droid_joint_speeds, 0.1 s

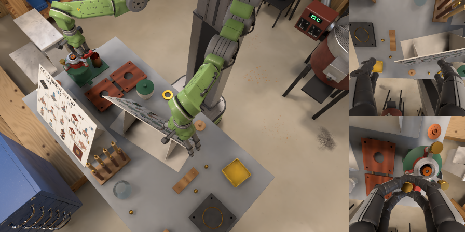R joints 18 -4 59 48 134 129 -165, 514 -334 207, 0 0 -100, 19 -98 0, 0, tips 19 -3 145, 18 5 145, -18 4 145, -18 -5 146. L joints 18 -10 85 36 122 145 -166, 503 331 313, 0 0 -100, 0 -100 0, 126, tips 18 74 147, 18 -74 147, -18 -74 147, -18 74 147. Torso joints 835. Base. Camera 762 532 1188, -31 -29 -90, -72 70 3

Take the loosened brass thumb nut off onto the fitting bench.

[0.16, -0.48, 0.26, 0.42, -0.23, 0.34, 0.70, 1.00, 0.000, 0.000, 0.000, 0.000, 0.000, 0.000, 0.000, 0.000, 0.000, 0.000, 0.000, 0.000, 0.00, -0.01, 0.01, 0.00, 0.00, 0.00, 0.00, 0.00, 0.000, 0.000, 0.000, 0.000, 0.000, 0.000, 0.000, 0.000, 0.000, 0.000, 0.000, 0.000, -0.001, 0.000, 0.000, 0.00]
